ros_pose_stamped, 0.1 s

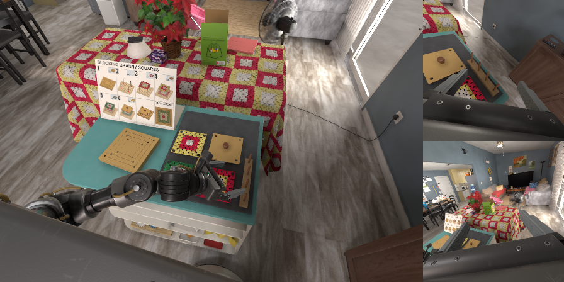R 466 -424 1402, 86 50 -7, 51 -86 6, 110. L 438 45 998, 58 -62 -53, -70 -71 8, 110. Base. Camera 123 20 1584, 59 17 -79, 27 -96 0
right_pose: {position: {x: 0.4659, y: -0.4240, z: 1.4020}, orientation: {x: -0.700, y: -0.213, z: -0.663, w: 0.158}}
right_gripper: {position: 0.1100}
left_pose: {position: {x: 0.4378, y: 0.0447, z: 0.9980}, orientation: {x: 0.816, y: -0.314, z: 0.436, w: 0.214}}
left_gripper: {position: 0.1100}
base: {forward: 0.0000, left: 0.0000, turn_left: 0.000}

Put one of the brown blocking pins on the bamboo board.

right_pose: {position: {x: 0.4657, y: -0.4236, z: 1.4022}, orientation: {x: -0.700, y: -0.213, z: -0.663, w: 0.158}}
left_pose: {position: {x: 0.4236, y: 0.0290, z: 0.9821}, orientation: {x: 0.822, y: -0.346, z: 0.408, w: 0.195}}
